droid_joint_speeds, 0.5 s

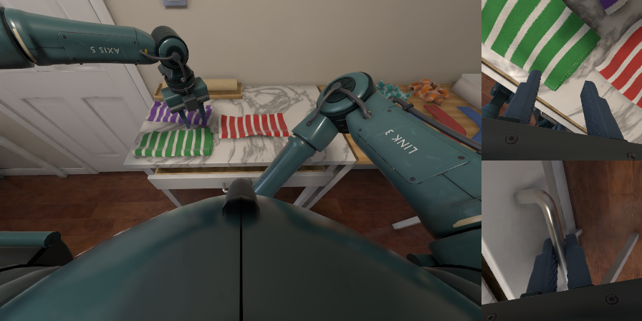R joints 86 -4 -137 113 -147 78 52, 356 -10 756, 61 0 -79, -79 -2 -61, 11. L joints 108 33 -113 95 -80 73 -91, 502 146 958, 9 -1 -100, 50 -86 5, 44. Torso joints 383. Base. Head 0 54. Camera 103 1 1301, 58 0 -81, 0 -100 0

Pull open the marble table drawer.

[0.05, 0.09, 0.13, 0.13, 0.39, -0.26, -0.19, 1.00, 0.00, 0.00, 0.00, 0.00, 0.00, 0.00, 0.00, 0.60, -0.001, 0.000, 0.000, 0.000, 0.00, 0.00]
